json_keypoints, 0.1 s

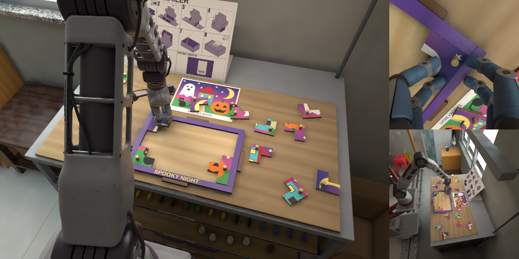R 771 98 920, 1 0 -100, 81 58 1, 35, tips 19 -27 146, 18 24 147, -18 23 147, -18 -23 146. Base. Camera 156 -192 1677, 60 17 -78, 26 -97 -1
{"arm": {"points": [770.1, 98.3, 1039.9, 748.8, 82.3, 919.7, 793.9, 114.4, 920.1], "thumb": [18.6, -26.9, 145.7], "index": [18.4, 24.5, 146.7], "middle": [-18.4, 23.0, 146.5], "ring": [-18.4, -22.7, 146.4]}, "base": [0.0, 0.0, 0.000]}

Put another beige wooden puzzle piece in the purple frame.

{"arm": {"points": [770.2, 98.3, 1040.9, 750.1, 83.2, 920.7, 792.6, 113.5, 921.1], "thumb": [18.7, -24.7, 146.3], "index": [18.4, 23.8, 147.0], "middle": [-18.4, 23.0, 146.1], "ring": [-18.4, -23.1, 146.1]}}
